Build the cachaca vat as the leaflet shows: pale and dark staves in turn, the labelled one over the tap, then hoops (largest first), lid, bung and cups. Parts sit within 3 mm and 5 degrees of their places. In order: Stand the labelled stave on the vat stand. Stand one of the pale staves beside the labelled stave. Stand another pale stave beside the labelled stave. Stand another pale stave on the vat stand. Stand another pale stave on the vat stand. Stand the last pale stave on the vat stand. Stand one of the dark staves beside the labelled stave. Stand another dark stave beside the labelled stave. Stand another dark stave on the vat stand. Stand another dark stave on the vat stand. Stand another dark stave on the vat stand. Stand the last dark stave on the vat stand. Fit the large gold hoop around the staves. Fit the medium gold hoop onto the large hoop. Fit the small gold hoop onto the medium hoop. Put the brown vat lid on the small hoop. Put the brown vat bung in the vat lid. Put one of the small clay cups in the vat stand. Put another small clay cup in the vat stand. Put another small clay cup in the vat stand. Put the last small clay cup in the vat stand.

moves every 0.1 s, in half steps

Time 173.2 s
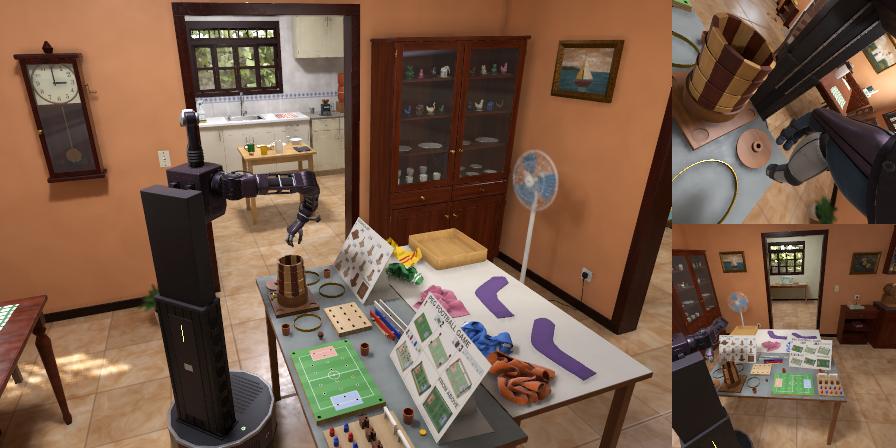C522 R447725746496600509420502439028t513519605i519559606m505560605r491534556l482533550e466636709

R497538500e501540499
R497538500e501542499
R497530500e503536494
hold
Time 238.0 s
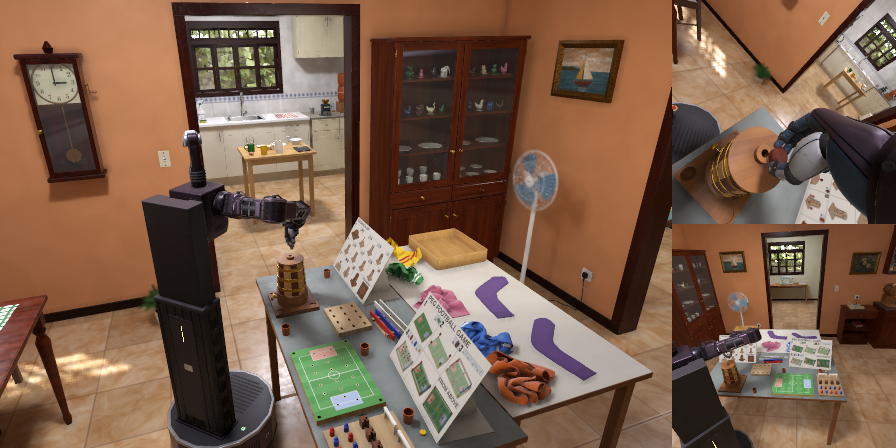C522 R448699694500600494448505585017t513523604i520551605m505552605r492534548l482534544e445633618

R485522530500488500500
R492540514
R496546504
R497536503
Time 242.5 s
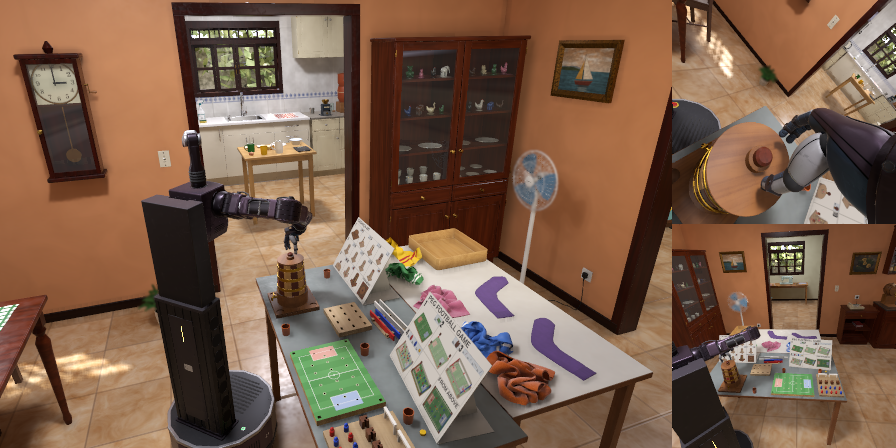C522 R449712703500600494444505582056t512505605i520573606m505573605r492534556l482533550e456638628

R557512591503506500500
R565522606501508499500
R568528612501510499500
R568530614503512500500
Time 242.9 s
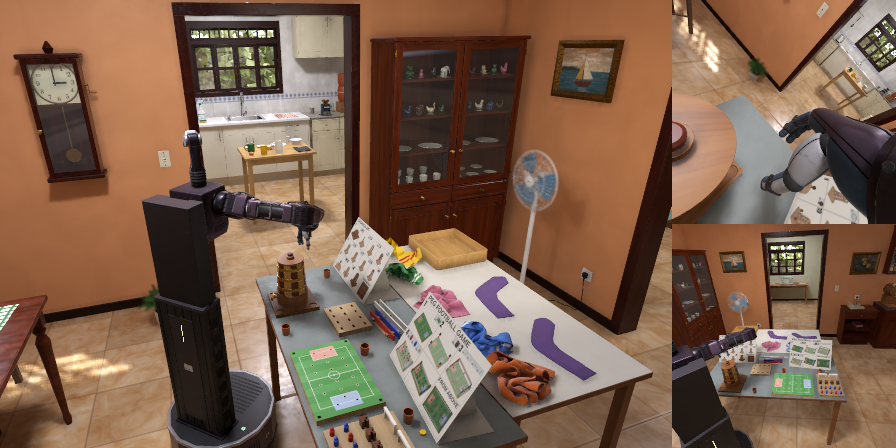C522 R462716724500600496448504586056t512505605i520573606m505573605r492534556l482533550e467648643

R568530612503512500500
R568532609503512497500
R566542607503512497500e518550603
R563552605503512497500
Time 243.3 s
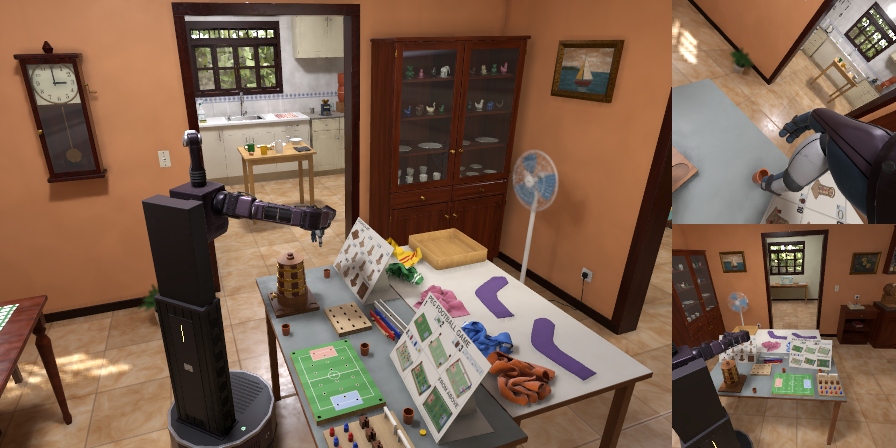C522 R476724746499600497455502590056t512505605i520573606m505573605r492534556l482533550e472660664

R554568588503512497500
R544586570503510497500
R526602542503510497500
R513614521503510497500
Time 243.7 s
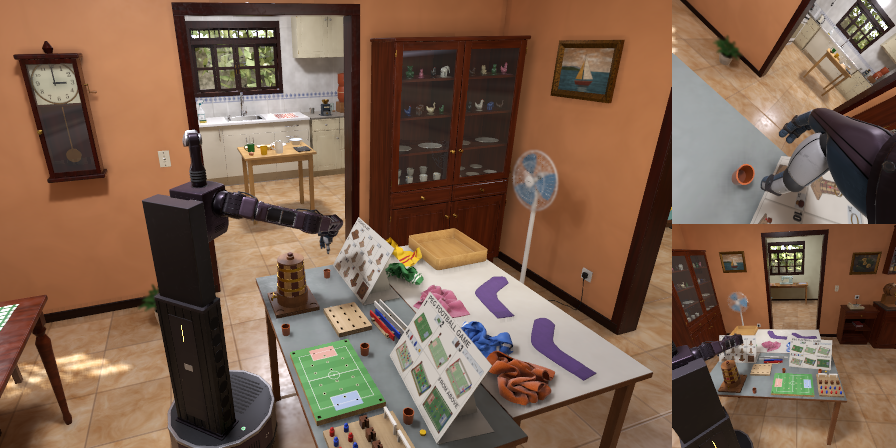C522 R483742759498600498462501592056t512505605i520573606m505573605r492534556l482533550e470671682

R504614504503508497500
R500606500503508497500
R497582497
R497556497
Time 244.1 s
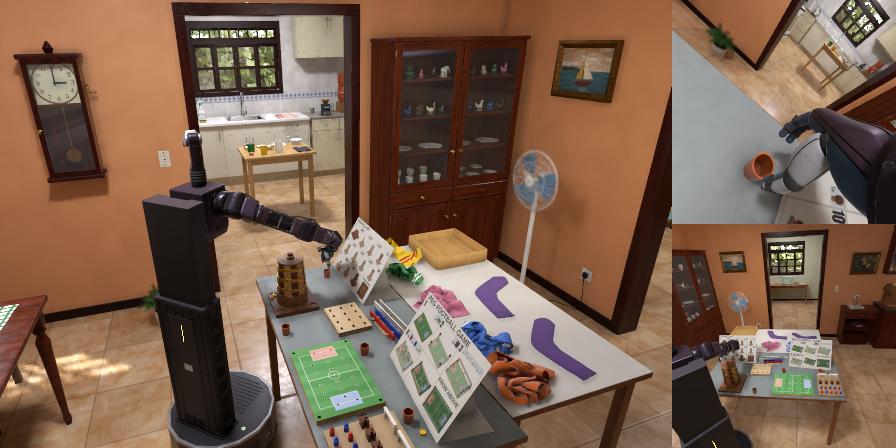C522 R484761760499600500466500594056t512505605i520573606m505573605r492534556l482533550e465683689

R497528497
R499510499
hold
hold
R499498499
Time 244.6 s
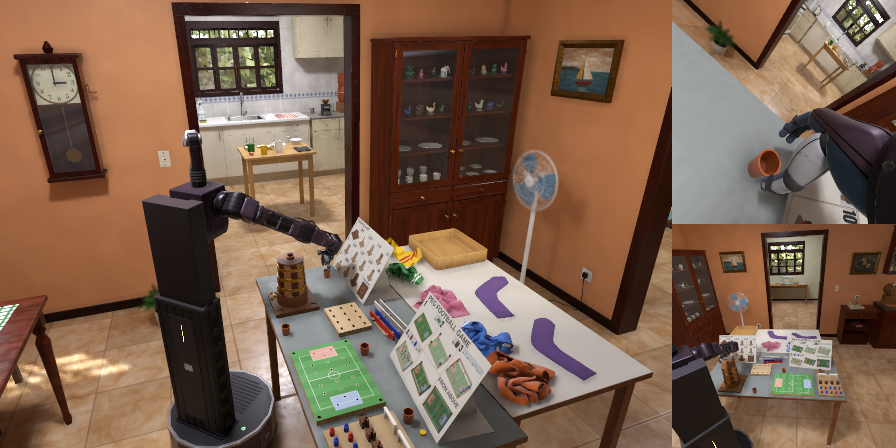C522 R484764759499600500466500594056t512505605i520573606m505573605r492534556l482533550e463686691

R500502497t500505500i500497500m500495500
R500510494500500497500
R497518494t500505500i500497500m500495500
R498522496t500504500i500496500m500495500
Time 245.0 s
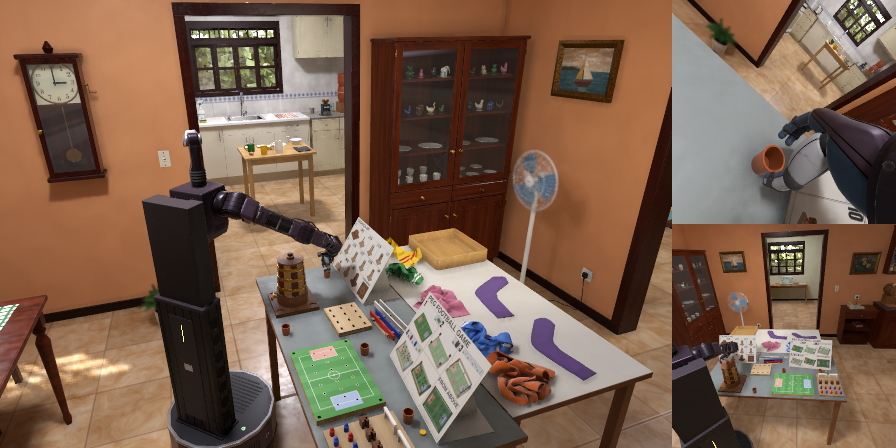C522 R484766759500600500466500594047t513510605i520570606m505568605r492534556l482533550e463687691

R499524499t500504500m500495500
R497522497t500504500i500496500m500495500
R496516499t500504500i500495500m500495500
Rt500504500i500494500m500495500
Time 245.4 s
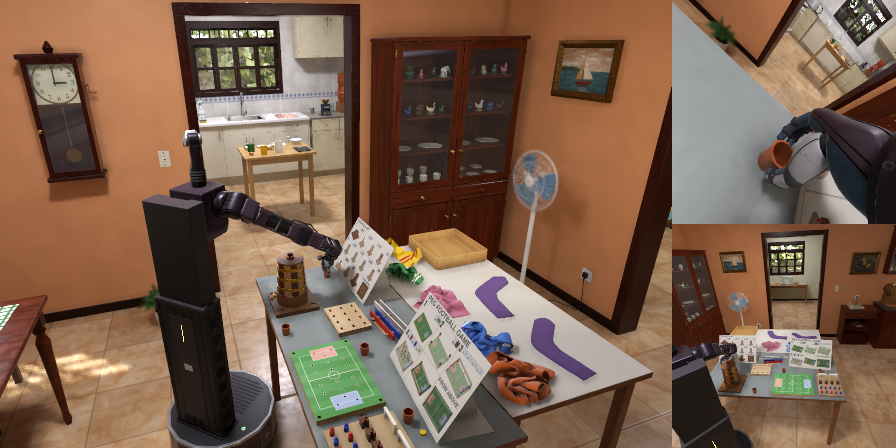C522 R484771758500600500466500594036t513515605i520565606m505562605r492534556l482533550e460690694

Rt500504500i500494500m500495500
Rt500504500i500493500m500495500
Rt500499500i500493500m500499500
R499498499t500499500i500493500
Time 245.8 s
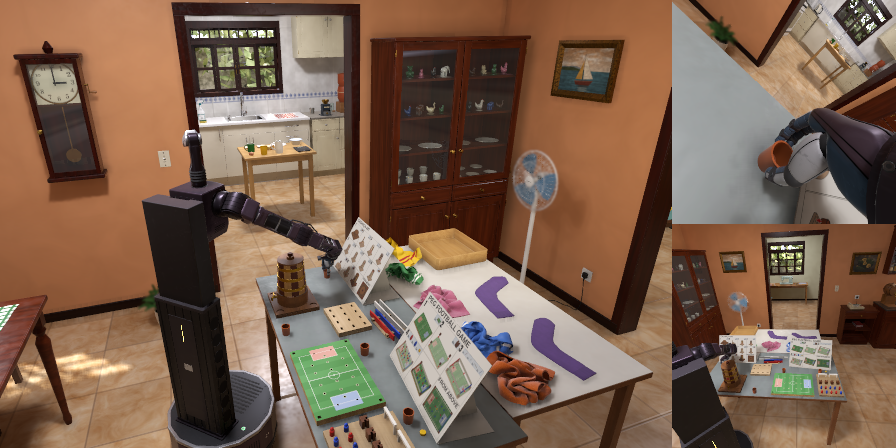C522 R484771758500600500466500594031t513515605i521557606m505558606r492534556l482533550e460690694

Rt500505499i499497499m500498499
Rt501513498i499497499m500495499r500500498l500500499
R497494500t501514497i499497498m500495498l500500498
R497486500t501510499m500496499r500500497
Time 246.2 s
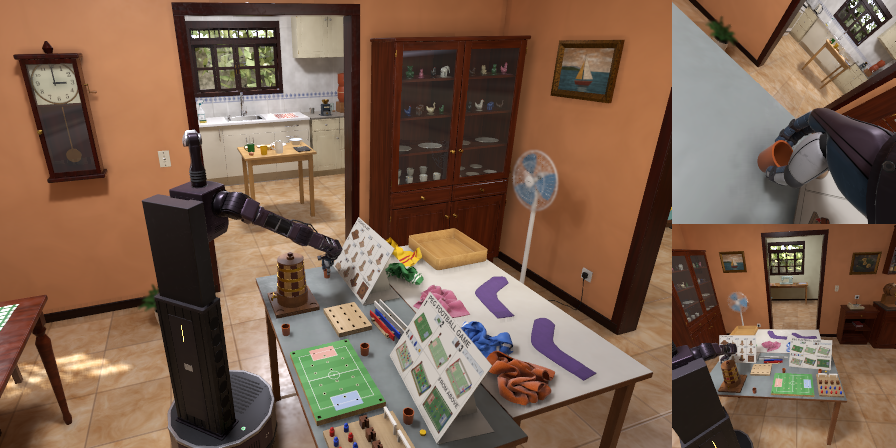C522 R484770758501600500466500594028t513517604i520558606m505558605r492534554l482533549e460690694

R497476500t501510498i499494498m500495498l501500498
R499466499r500500498l501500498
R499470499t501511498r500500498
R499482499r500500498l500500498
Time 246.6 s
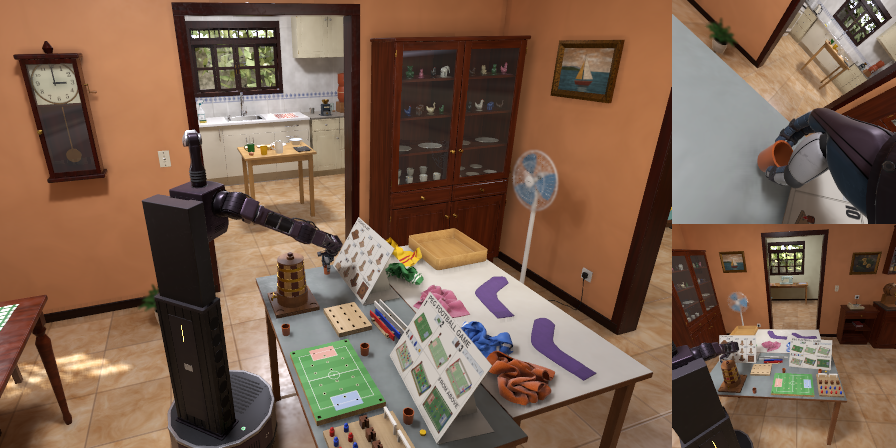C522 R484765758501600500466500594028t513517604i520557605m505557605r492534551l483533547e463686691

Rr500500498l500500498
Rr500500498
R497498500t501512498r500500498l500500498
R494498497i499494499m500494499
R485496483500498500500r499501499l500501499
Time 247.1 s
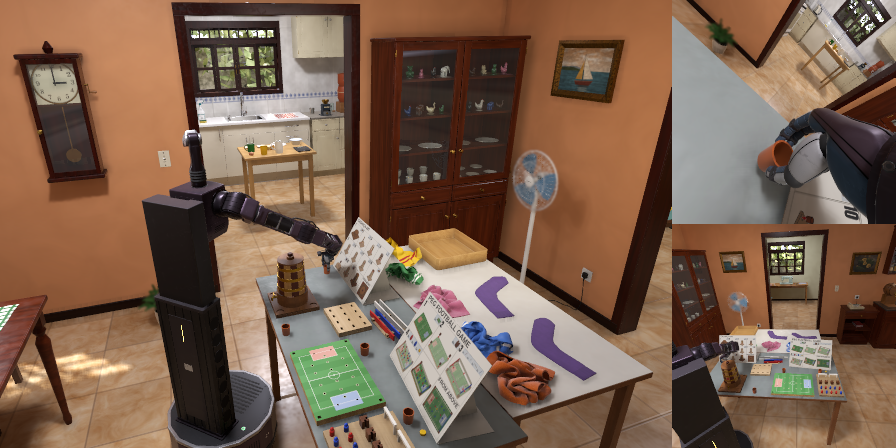C522 R484764758501600500466500594028t513517604i520558605m505557605r492533549l482533544e463686690

R472494465500494500500t501513498i499493499m500494498l500501499
R455492443501482499500t501513497r500501499
R442492425501466499500r500501499l500501499
R436490417501446499500t501514497i499493498m500493498r500501499
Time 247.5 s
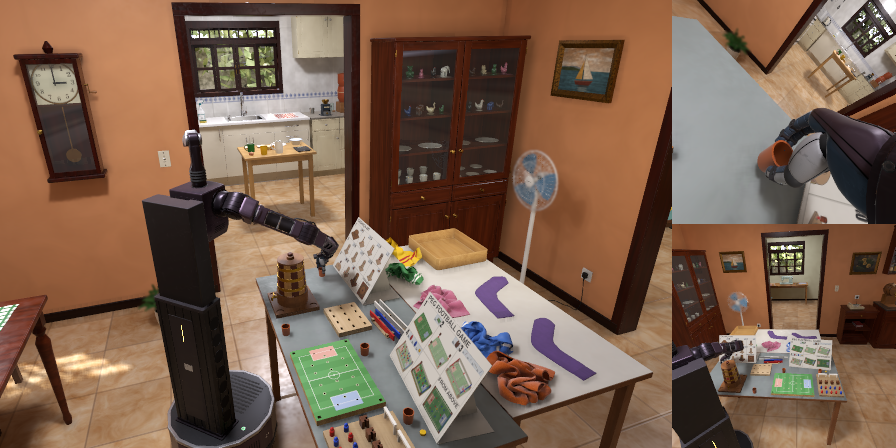C522 R476763748502600501455500589028t513517604i520557606m505557605r492535548l482534543e467682678

R434490415501432499500
R436492422501426499500r500501499
R442494428501426499500
R448496436500442500500
